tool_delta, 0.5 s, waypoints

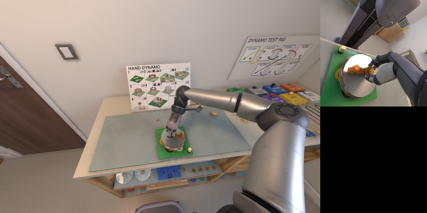R 65 458 287, 0 100 1, -50 1 -87, 20, tips 12 23 104, 21 55 105, 5 55 105, -8 34 50. Base. Camera 544, 0 69 72, 100 0 0

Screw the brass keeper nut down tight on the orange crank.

R500500500500501637485t502511497i499494498m500495498r500501497 B500500500
